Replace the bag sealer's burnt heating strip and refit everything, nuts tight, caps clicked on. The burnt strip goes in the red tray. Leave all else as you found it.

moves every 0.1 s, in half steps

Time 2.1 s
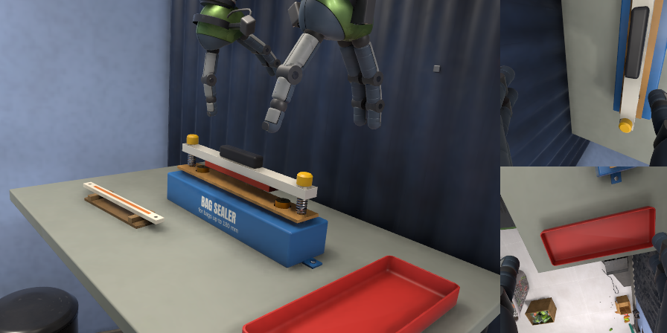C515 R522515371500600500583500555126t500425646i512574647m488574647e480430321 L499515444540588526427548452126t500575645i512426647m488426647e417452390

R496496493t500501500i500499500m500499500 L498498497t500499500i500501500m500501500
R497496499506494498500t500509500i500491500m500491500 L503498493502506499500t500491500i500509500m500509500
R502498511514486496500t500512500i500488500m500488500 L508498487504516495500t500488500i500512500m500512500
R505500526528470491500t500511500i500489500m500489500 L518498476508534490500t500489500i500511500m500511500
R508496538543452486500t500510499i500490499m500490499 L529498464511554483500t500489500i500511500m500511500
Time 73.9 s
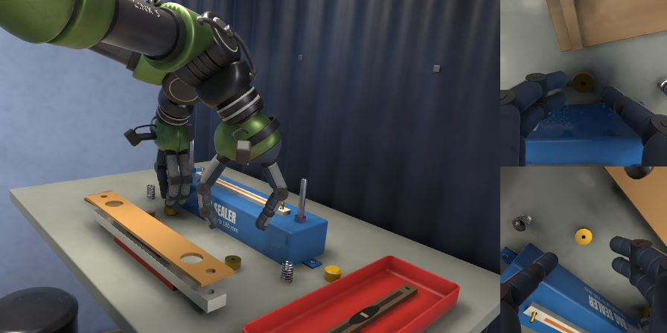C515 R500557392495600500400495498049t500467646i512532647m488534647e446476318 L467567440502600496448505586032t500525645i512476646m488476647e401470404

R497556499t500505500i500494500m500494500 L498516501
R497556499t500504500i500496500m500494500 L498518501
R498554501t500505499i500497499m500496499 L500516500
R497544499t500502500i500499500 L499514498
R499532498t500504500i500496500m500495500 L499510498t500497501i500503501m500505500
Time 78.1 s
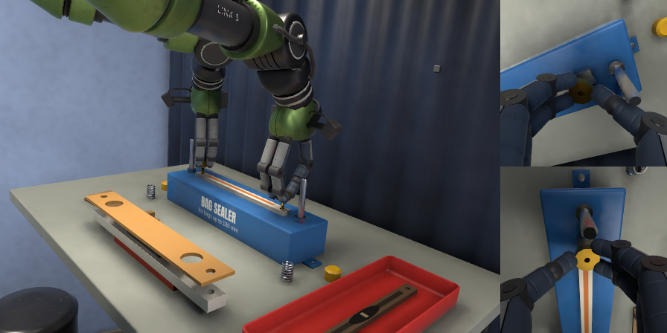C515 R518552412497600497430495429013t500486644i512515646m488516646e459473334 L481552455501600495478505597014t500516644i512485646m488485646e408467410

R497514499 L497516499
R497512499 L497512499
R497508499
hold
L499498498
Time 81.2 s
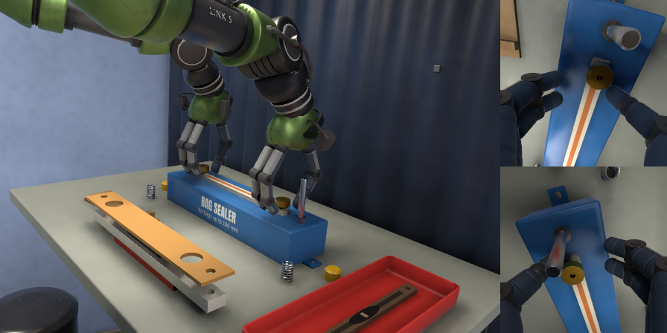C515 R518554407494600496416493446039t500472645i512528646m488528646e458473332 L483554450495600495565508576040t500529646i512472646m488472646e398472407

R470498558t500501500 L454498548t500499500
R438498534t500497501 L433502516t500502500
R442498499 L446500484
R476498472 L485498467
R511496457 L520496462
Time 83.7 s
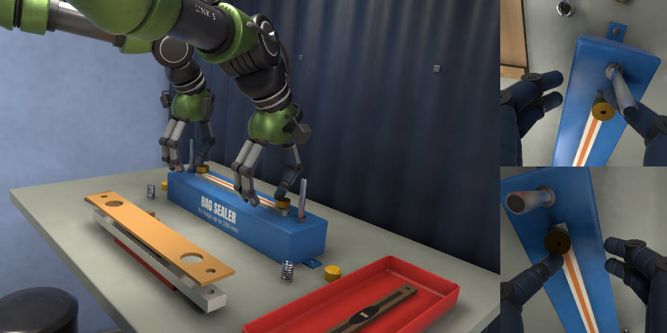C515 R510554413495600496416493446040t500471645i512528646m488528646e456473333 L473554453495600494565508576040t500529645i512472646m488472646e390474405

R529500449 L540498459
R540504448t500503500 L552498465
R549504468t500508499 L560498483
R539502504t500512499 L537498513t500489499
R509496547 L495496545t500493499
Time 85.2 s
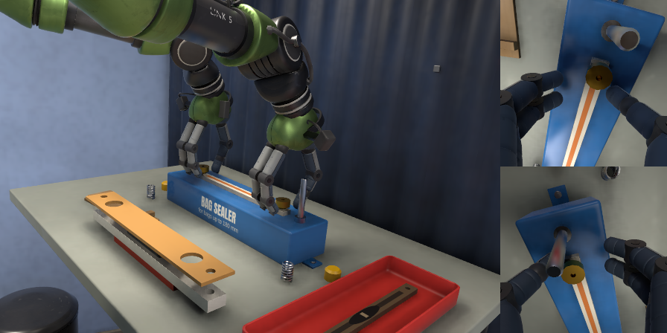C515 R518554407494600496416493446040t500471645i512528646m488528646e458473332 L483554450495600495565508576041t500530645i512472646m488472646e398471407

R469498557t500501500 L452498549t500499500
R438498534 L433500517
R440498500t500498500 L444500485
R474498473 L485498467
R511498457t500499500 L520496462
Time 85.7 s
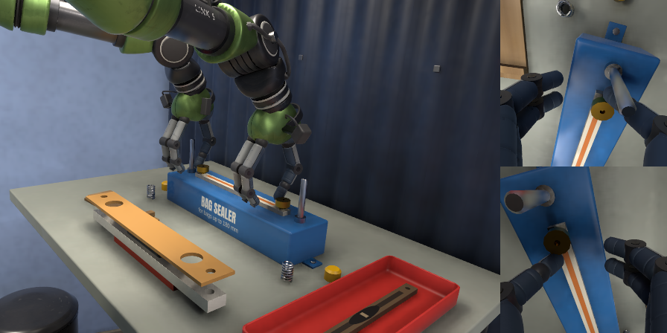C515 R510554413495600496416493446040t500471645i512528646m488528646e456473333 L473554453495600494565508576039t500528645i512472646m488472646e390474405

R529500449 L539498457
R538502449 L549498464
R542504467t500508499 L555498481
R536502496t500512499 L536498505t500489499
R514498529t500509499 L511496524t500492499
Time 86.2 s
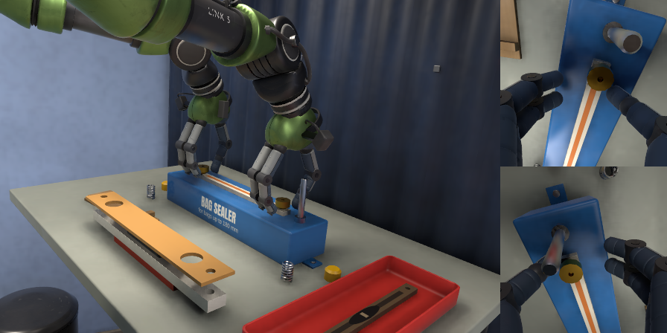C515 R518554407494600496416493446041t500471645i512528646m488528646e457473332 L482554449495600495565508576041t500530645i512472646m488472646e397472406

R493496541t500502500 L492498530t500498500
R487498533t500498500 Lt500501500
R491498518
hold
hold
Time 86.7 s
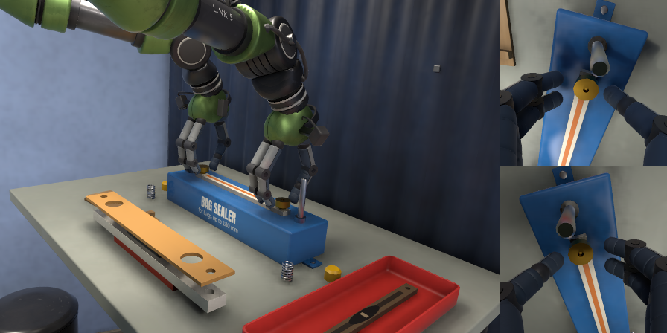C515 R516554413494600496416493446040t500471645i512528646m488528646e459472336 L481554454495600494565508576040t500529645i512472646m488472646e398471408

hold
hold
hold
R499498498 L497498499
hold
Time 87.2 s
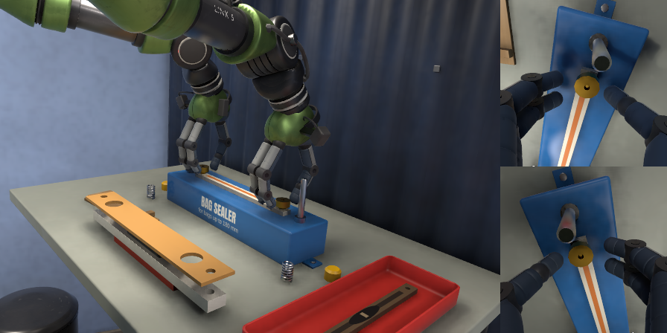C515 R517554412494600496416493446040t500471645i512528646m488528646e459472336 L481554453495600494565508576040t500529645i512472646m488472646e398471408

hold
hold
R494498507 L485498509
R486498513 L471500518
R466498507 L452500505
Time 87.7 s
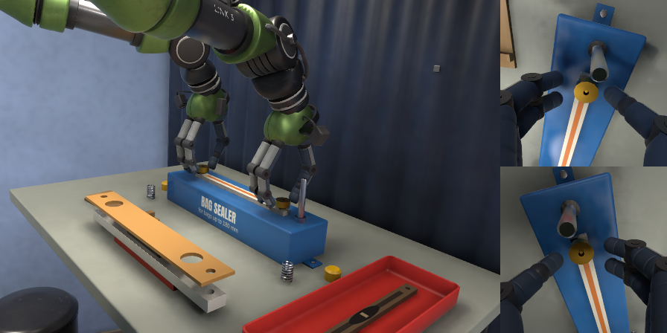C515 R516554413494600496416493446040t500471645i512528646m488528646e459472337 L480554454495600494565508576040t500529645i512472646m488472646e396472408

R447498492 L446500484
R465498477 L471498472
R499498465 L507498468
R523500454 L534498464
R532502445 L545498459499502498500
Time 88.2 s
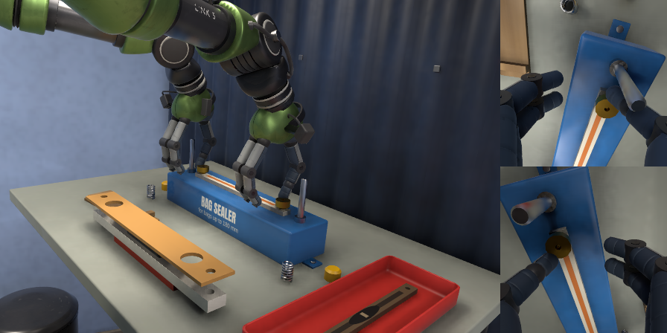C515 R511554412495600497417494445047t500464646i512528646m488528646e456473333 L474554452495600495564507576044t500533646i512472646m488472646e391473405

R543504460t500509499 L556498474
R548504489t500512499 L548498499t500489499
R522498532t500511498 L511496537t500489499
R484496561502500499500t500502499 L468496555t500497499
R447498547t500498500 L438502532t500501500
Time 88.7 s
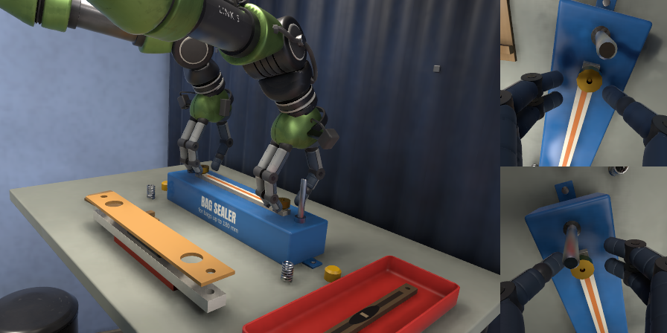C515 R518554411494600496416493446037t500474645i512528646m488528646e459472336 L481554453495600495565507575038t500527645i512472646m488472646e397472408

R434498514t500497501 L434502496
R460498481 L467500472
R500498462 L507496463
R523498451 L536496459
R533502444498500501500 L547498458
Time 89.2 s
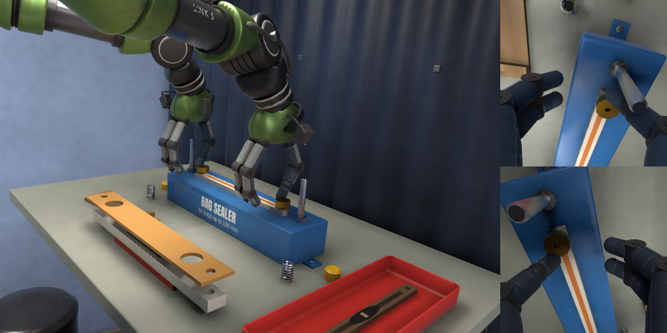C515 R511553412495600498417494445045t500466646i512528646m488528646e456473332 L473554452495600495565507576043t500532646i512472646m488472646e391473405

R545504459 L559496475t500497500
R547506487t500511498 L553498500t500489499
R523500529t500510498 L512496534t500489498
R486496560t500503499 L470498554t500497499
R449496546t500499500 L435502531
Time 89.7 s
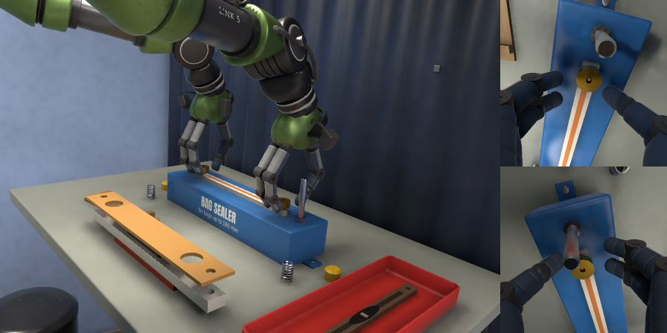C515 R518554411494600497416493445038t500473645i512528646m488528646e459472335 L481554453495600495565507575038t500527645i512472646m488472646e397472408

R434498514t500498501 L434500496t500502500
R459498479 L467498472
R498498463 L508496465
R523498451 L535496461
R533502444 L547498458t500499500
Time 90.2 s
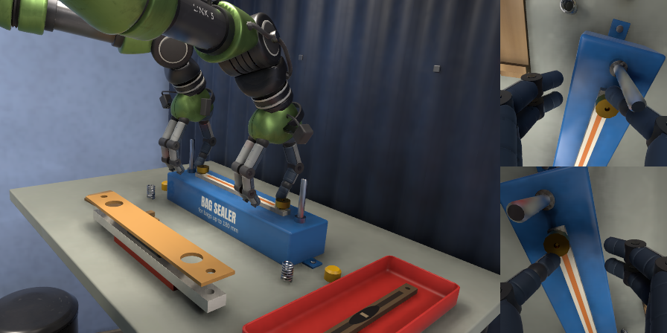C515 R511554412495600497417494444045t500466646i512528646m488528646e456473332 L474554452495600495565507576043t500532645i512472646m488472646e391473405

R545504459t500506499 L559498475t500497500
R547504487t500511498 L550500499t500490499
R523500531t500511498 L510496535t500490499
R486496560t500503499 L468496553t500497500
R449496546t500499500 L437500530t500500501
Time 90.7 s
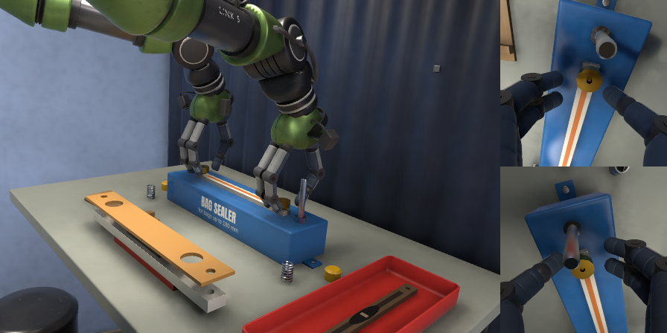C515 R518554411494600497416493445038t500473645i512528646m488528646e459472335 L481554453495600495565507575039t500527645i512472646m488472646e397472408

R434498514 L434502496
R460498481 L467500473t500501500
R498498463 L508498465
R523498451 L537496461
R533502444t500501500 L547498458
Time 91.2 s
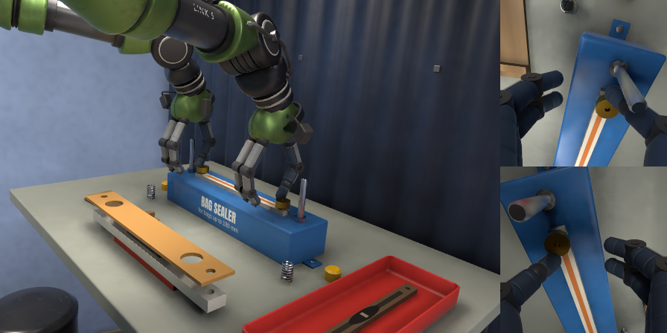C515 R510554412495600497417494445042t500469645i512528646m488528646e456473332 L473554452495600495565507576041t500530646i512472646m488472646e391473405

R544506457t500504500 L559496475
R547512487t500506500 L553500500t500490499
R523508529t500506500 L514498535t500489498
R489498561t500502500 L472496553t500496499
R454496548 L441500535t500499500
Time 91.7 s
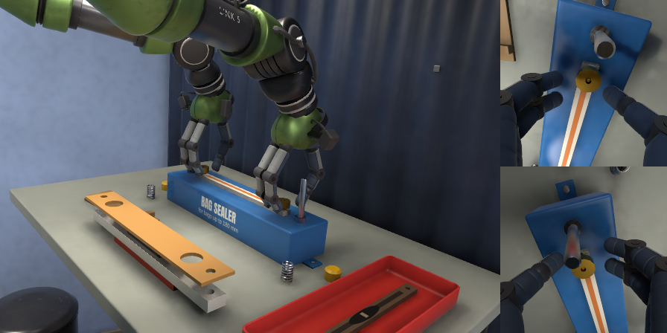C515 R519555409494600497416493445039t500472645i512528646m488528646e459472336 L482554452495600495565507575039t500528645i512472646m488472646e397471408

R443496516t500499500 L441500501t500502500
R465498481 L470498474
R495498461 L506496462t500501500
R515500447 L527498454
R524502442 L537500452t500498500
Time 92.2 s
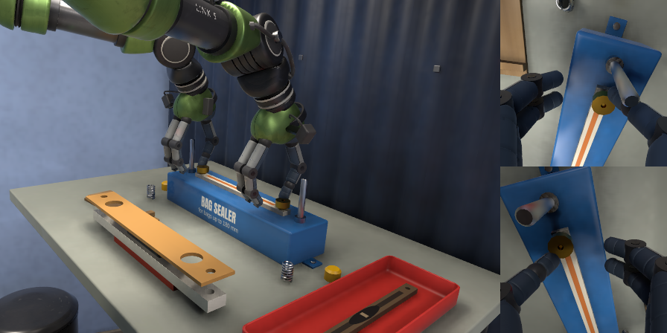C515 R511554412495600497417494445044t500467646i512528646m488528646e456473332 L474554453496600495565507576044t500533645i512472646m488472646e392473405

R537504461t500507499 L544500475t500493499
R542502496t500511498 L539500508t500488499
R522498536t500510498 L509496542t500489499
R489496561t500502500 L473498555t500497500
R457498545t500499500 L447500532t500501500
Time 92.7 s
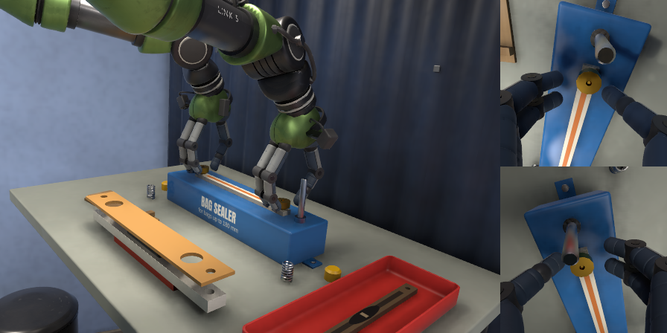C515 R518554411494600497417493445038t500473645i512528646m488528646e459472336 L481554454495600494565507575038t500527645i512472646m488472646e397471408

R445498515t500497501 L445500500
R466498480 L472498473
R495498461 L504498461
R513500448 L526498452
R522502443 L537500452
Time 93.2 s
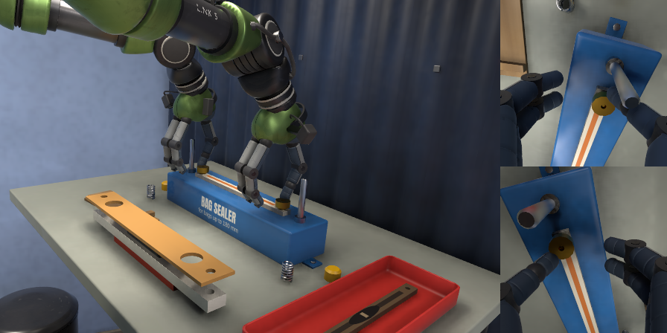C515 R512554411495600497417494445047t500464646i512528646m488528646e456473332 L475554453495600495565507576045t500534646i512472646m488472646e391473405

R536504463t500508499 L549500473
R544504495t500512498 L543500506t500488499
R522500534t500511498 L512496539t500489499
R490496558t500503499 L472496553t500497500
R457498545t500499500 L446500530t500501500
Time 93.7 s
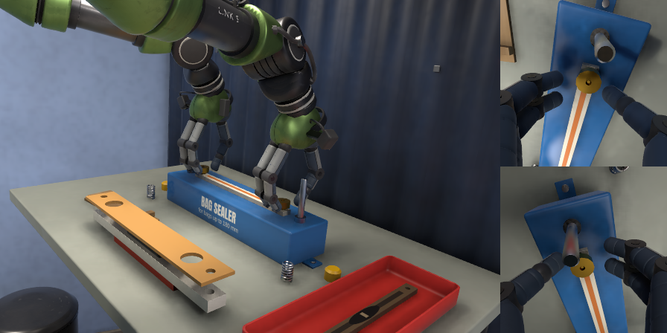C515 R518554411494600497416493445038t500474645i512528646m488528646e459472336 L481554454495600494565507575038t500527645i512472646m488472646e397471408

R445498515 L443500501
R465498481t500498501 L471500476
R493498461 L504498463
R513498448 L527498454
R523502441 L536498450
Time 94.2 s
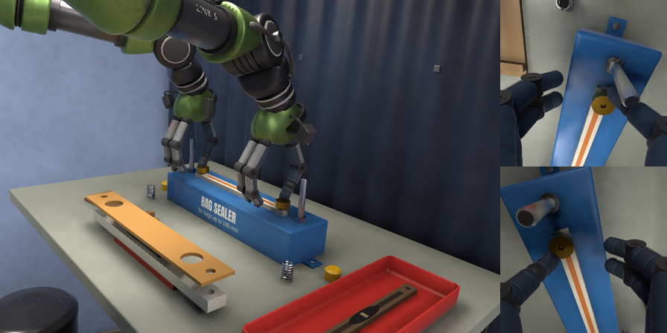C515 R512553411495600497417494445046t500465646i512528646m488528646e456473332 L475554452495600495565507576046t500535646i512472646m488472646e392473405

R531506459t500507499 L543500469t500493499
R538506487t500511498 L542500496t500487498
R524500522t500511498 L520498524t500488498
R503496543t500503499 L500496533t500496499
R489498538t500499500 L491498527t500501500
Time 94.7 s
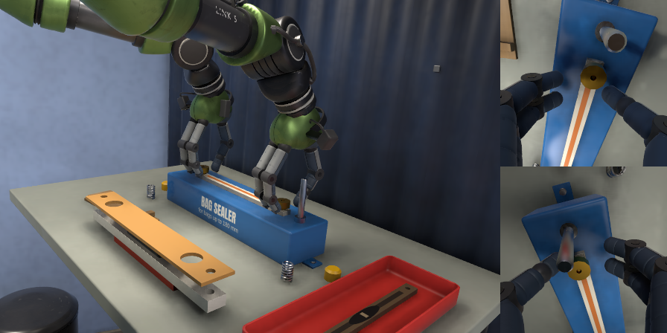C515 R518554409494600497417493445037t500474645i512528646m488528646e459472334 L482554451495600495565507575038t500527644i512472646m488472646e398471407

Rt500497501 L492500515t500502501
Lt500502501
hold
hold
hold
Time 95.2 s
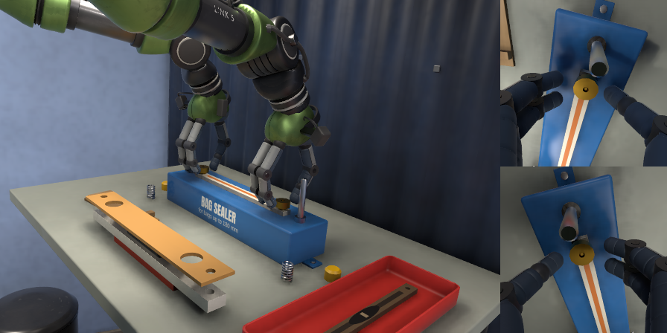C515 R517554413494600496417493445040t500471646i512528646m488528646e459472336 L481554454495600494565507575040t500529645i512472646m488472646e397471408

hold
R504502498501494497500t500505500i500495500m500496500 L497502504504472498500t500495500i500504500m500504500
R507506497503488496500 L495504509505442497500
R506506495503482496500t500505500m500496500 L497504508504414498500t500495500i500504500m500504500
R503502496502478499500t500503500i500496500m500496500 L497500504502400499500t500497500i500504500m500504500
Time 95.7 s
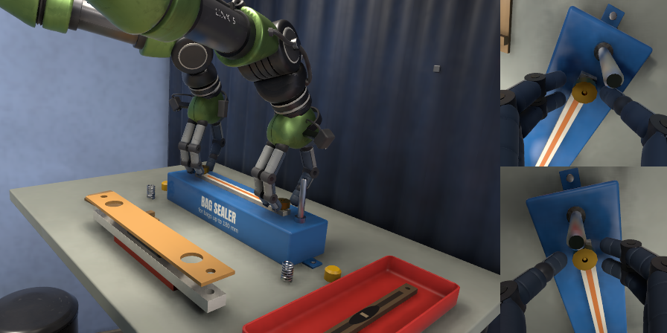C515 R518555412496600497420495441032t500475645i512524646m488525646e459472335 L481555455498600495542506590032t500524645i512475646m488476646e399471408

R501500497500476500500t500502499i500499500m500499500 L498498501503392501500t500495499
R500498500500476500500t500508498i500494499m500495499 L497498499503396501500t500497500
R498498501500484500500t500505500i500496500m500494500 L498498501503424501500t500496500i500504500m500504500
L497498499500458500500t500496500m500504500
R497498499t500502501i500497501m500497501 L497498499500484500500t500501500i500504500m500504500
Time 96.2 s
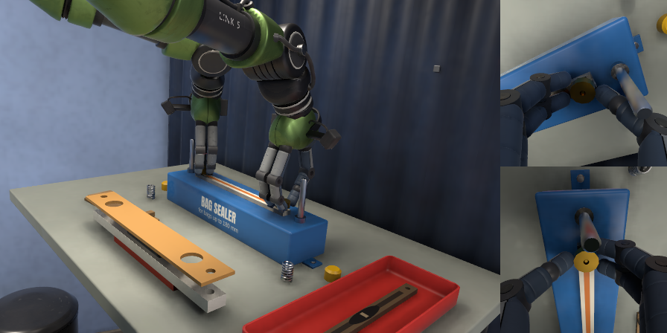C515 R518555412496600496429495430020t500482645i512519646m488520646e459472335 L481555455501600495481505598023t500520645i512479646m488480646e409467410

Rt500503500i500496500m500502500 Li500504500m500504500
Rt500501500i500498500m500499500 L497498499500502500500i500504500m500504500
R499500498500508500500t500505498i500497498m500494498 L499498498500510500500t500499500i500499500m500499500
R498500496500538500500t500511495i500493497m500490497 L500498500500538500500t500492498i500503499m500504499
R498498496500572500500t500513494i500492496m500489496 L500498500500572500500t500485495i500509497m500509497
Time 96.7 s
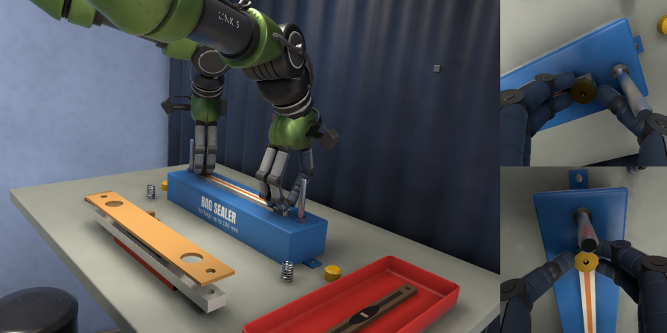C515 R518555412496600496427495432016t500483645i512515646m488519646e459472335 L481555455501600495481505598020t500521645i512483646m488483646e408467410

R498498496500600500500i500493498 L499498498500600500500t500480491i500514494m500514494
R497498495499618498500t500514494i500493497m500489496 L500498496499618498500t500483492i500514494
R500496496501602497500t500515494i500491497m500487496 L501498497501600497500t500483493i500514495m500512496
R500496496500562496500t500517492i500490496m500486495 L499496498503560496500
Rt500516493
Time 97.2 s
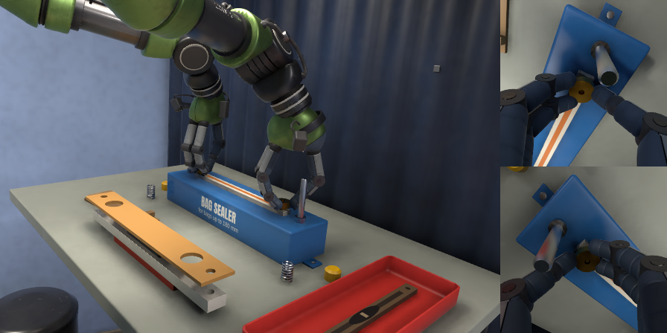C515 R518556412495600501400495498013t500485644i512513645m488518646e461470341 L481555455497600496552505585013t500516644i512484646m488488645e399471408

Li500516494
L497498499500502500500
R499496498500502500500
hold
R497498499500524500500 L496498497500524500500
R497498499500558500500 L496498497498558501500
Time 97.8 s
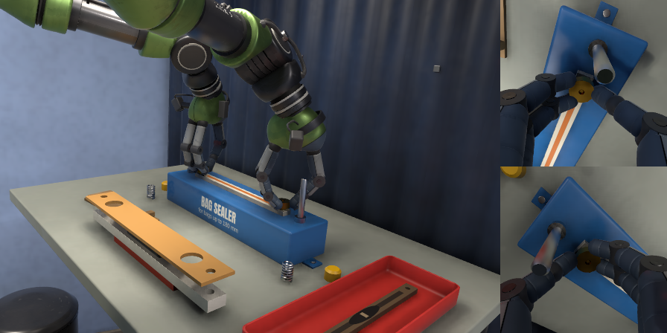C515 R518556412495600500400495505013t500486644i512513645m488518646e461470342 L481555455497600496556505582013t500516644i512484646m488488645e398471408

R497496499500566500500 L498498496500566500500
R498496501i500492497m500482493 L497498499500546500500
R499496503500520500500
Rt500514494i500494498m500479492 Li500518493m500506497
hold
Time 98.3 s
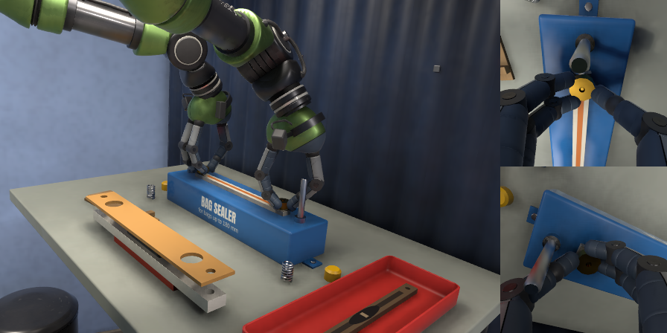C515 R518556411495600502406495533010t500487643i512510644m488520646e463468346 L482555454496600497578505562012t500516644i512483646m488491645e396472408

Rt500513495m500480493 Lt500484493i500517493
Rt500506498i500498499m500490497 Lt500492497i500509497m500503499
R500498504t500499500i500500499m500500501 L495500503t500501500i500500501m500501500
Rt500498500i500502500m500501500 Lt500502500i500499500m500499500
Rt500497500i500503500m500503500 Lt500503500i500498500m500497500
R500496504t500497500i500504500m500504499 L495498503t500503500i500497499m500496500
R500490504t500500499i500501500m500500499 L495494503i500499499m500494500
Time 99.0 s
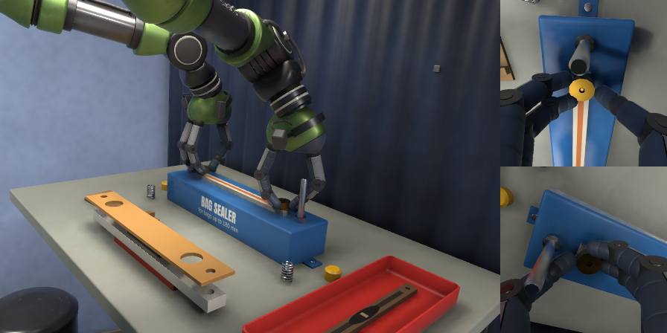C515 R518556411495600501406495534016t500484644i512512644m488523647e463468347 L482555454496600497578505562018t500519644i512481647m488488645e396472408

R500472504t500491501i500513502m500507500 L496484500t500509501i500492500m500485501
R498448505t500481502i500526502m500515500 L496472500t500517501i500484500m500474500
R492418497502494499500t500479502i500532500m500516500 L490466487t500518501i500482500m500474500
R483396482500486500500t500484501i500519500m500510500 L476464467m500486500
R462398456500468500500i500506500 L458472440500498500500m500496500
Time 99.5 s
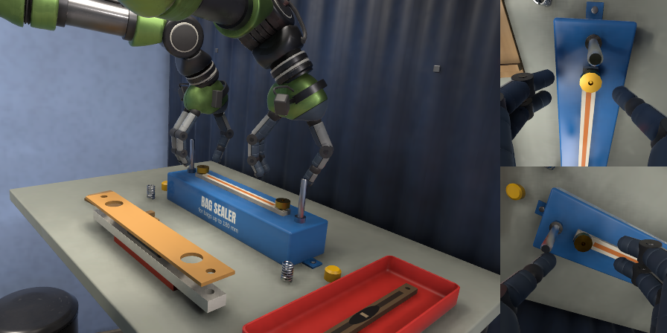C515 R517541411495600502404495529060t500462645i512542646m488538647e460470342 L479549452496600497578505562060t500539646i512463646m488460646e393473406

R438420430500448500500i500498501 L441484417
R417460409499430498500 L432496404502496499500
R410494399499422498500 L428502399
R407522398499418498500 L429508401499496498500
R408542400500418500500 L430512403499496498500
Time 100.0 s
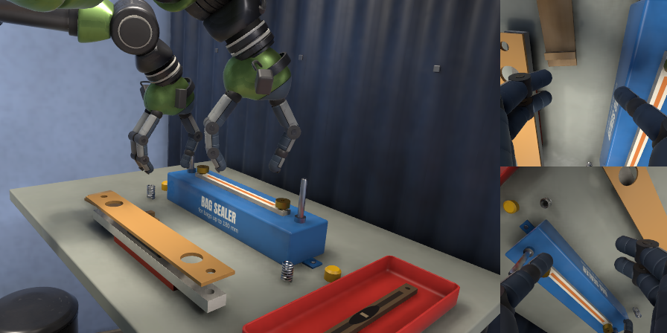C515 R500536391496600499403496476061t500460645i512539647m488538647e445476315 L465549431497600498576504564062t500540646i512461646m488461646e374476396

R413558404500422500500 L430516403500496500500
R417570409500428500500 L431518405500496500500
R432574426500442500500 L438518416
R453572447500458500500 L451516434
R473554471503476501500 L469512457
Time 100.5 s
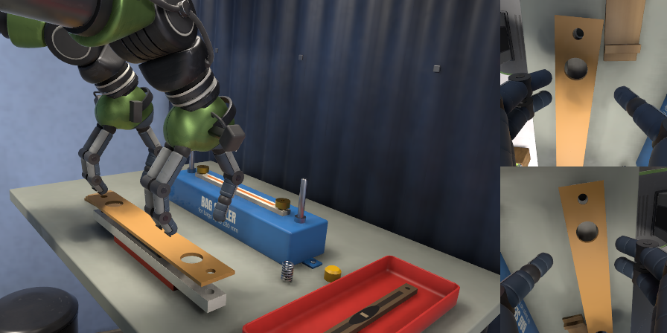C515 R485551374497600497423496436061t500460645i512539647m488538647e432474293 L452553413497600498575503566062t500540646i512461646m488461646e358476393

R487530486
R496512495
R500502500500500500500 L499500498
hold
hold
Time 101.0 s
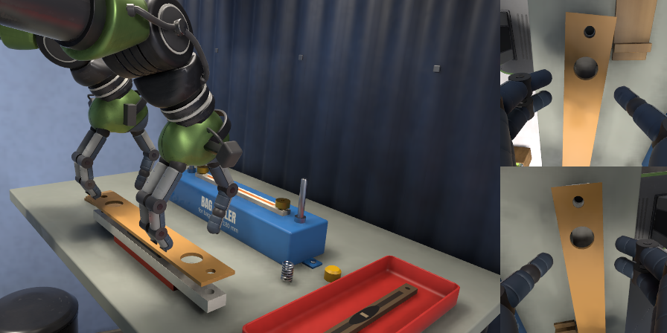C515 R484554373497600498425496434061t500460645i512539647m488538647e431473291 L451553411497600498575504566062t500540646i512461646m488461646e356475394

R497504499 L497506499500498500500
R498516501 L497516499
R499526503 L498528501
R498534501 L498534501
R498532501 L498534501
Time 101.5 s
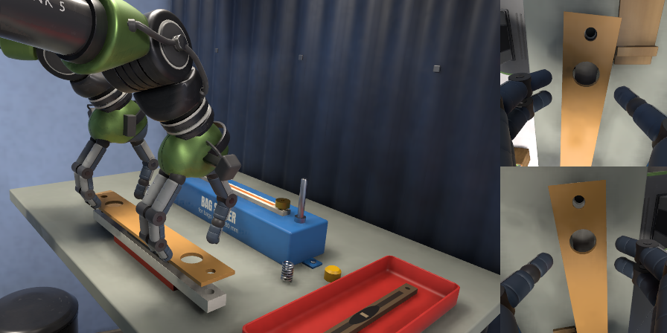C515 R484558374497600498425496434061t500460645i512539647m488538647e432474293 L451558411497600498574504567062t500540646i512461646m488461646e357476394

R497528499t500501500i500499500m500499500 L498526501t500499500i500501500m500501500
R499518498t500509500i500491500m500491500 L499518498t500491500i500509500m500509500
R499510498t500502500i500498500m500498500 L499510498t500498500i500502500m500502500
Rt500507499i500495499m500495499 L499506498t500493499i500505500m500505500
R500502500t500505500i500495500m500495500 Lt500495500i500505500m500505500
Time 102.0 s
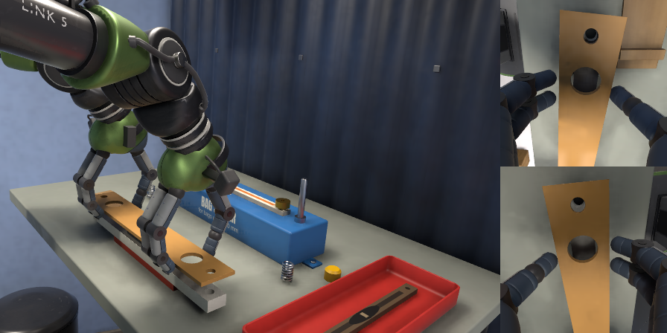C515 R484562374497600498425496434050t500466645i512534646m488533646e433474294 L451562411497600497574504567051t500534645i512466646m488466646e358476394

Li500505500m500505500
Rt500499500i500496500m500501500 Lt500501500i500501500m500505500
Rt500504499i500498499m500497499 Lt500496499i500502500m500502500
Rt500510498i500495499m500493499 Lt500490498i500506499m500505499
Rt500515496i500492498m500490498 Lt500485496i500510498m500508498
Rt500513497i500491498 Lm500509498
R496500502t500513497i500489498m500489498 L498500501t500487497i500512498m500511498
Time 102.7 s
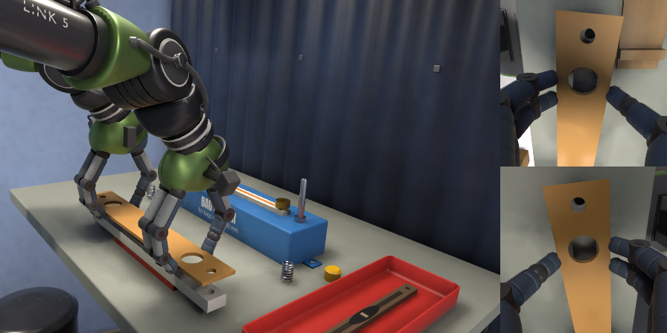C515 R484562374497600498425496434045t500470645i512532646m488532646e433474294 L451562411497600497574504567045t500530645i512468647m488468646e358476394

hold
hold
hold
R500472500 L501474502
R505446506 L505446506
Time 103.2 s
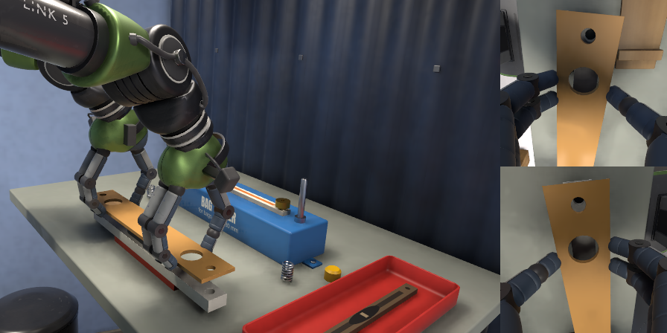C515 R484560374497600498425496434045t500470645i512532646m488532646e433474294 L451560412497600498575504567045t500530645i512468647m488468647e358476394

R523420529 L523420529
R541410554 L543410553
R562418579 L564418578
R576434595 L578434594500502500500
R583452605 L585452606
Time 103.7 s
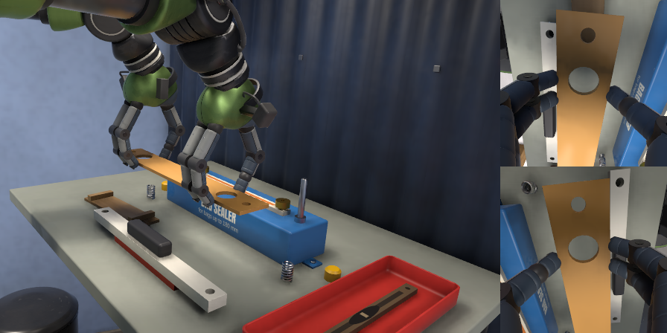C515 R496543389497600498425496434045t500470645i512532646m488532646e438476303 L462543426497600497575504566045t500530645i512468647m488468647e366476394

R586462607500502500500 L589464608500502500500
R584474608 L588476611
R583482605 L585484606
R569494589 L571496590
R552502568 L554504567
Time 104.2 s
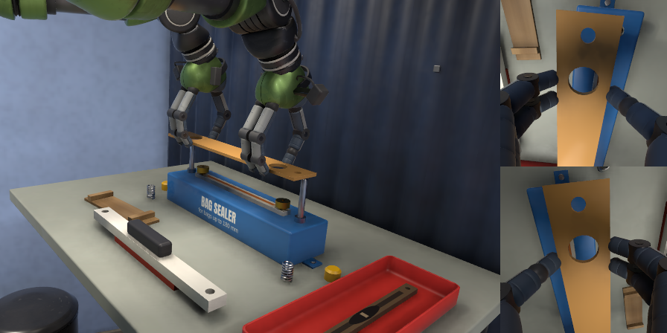C515 R513540411496600497425496434045t500470645i512532646m488532646e453475327 L480540449497600497575504566045t500530645i512468647m488468647e388474403

R530506539 L530506539
hold
hold
L499498498
hold
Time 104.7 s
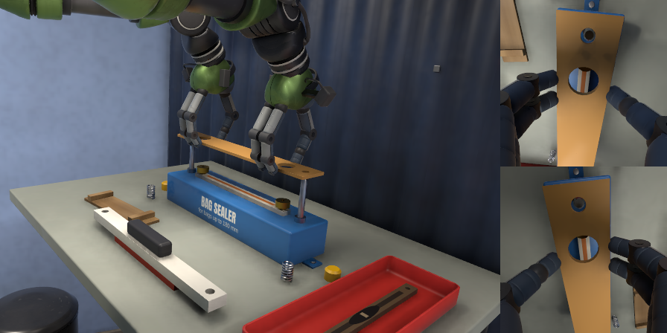C515 R516540414497600498425496435045t500470645i512532646m488532646e457473333 L483540452497600497575504566045t500530645i512468647m488468647e393473406

hold
hold
hold
L498500496500502500500
R496500495500502500500 L498500496
